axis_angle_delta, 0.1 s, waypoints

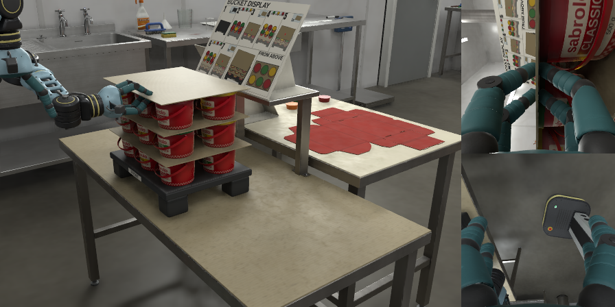R 345 -317 389, -1 0 -100, -98 -18 0, 112, tips 18 -66 131, 19 66 132, -19 66 131, -19 -66 131. L 649 -35 331, 95 31 4, 3 1 -100, 0, tips 19 5 130, 19 -6 130, -19 -6 131, -19 5 130. Base. Camera 452 -1355 675, 30 88 -37, 95 -32 -1

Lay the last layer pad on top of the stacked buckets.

right position: 0.0 0.0 0.0; rotation: -0.11 0.34 0.93 0.6; thumb: 0.1 0.1 0.1; index: 0.0 -0.1 0.0; middle: 0.0 -0.1 0.0; ring: 0.0 0.0 0.0
left position: -0.1 0.0 0.1; rotation: -0.20 0.98 -0.10 0.2; thumb: 0.0 0.4 0.0; index: 0.0 -0.3 0.0; middle: 0.0 -0.3 0.0; ring: 0.0 0.4 0.0
base: 0.0 0.0 0.0
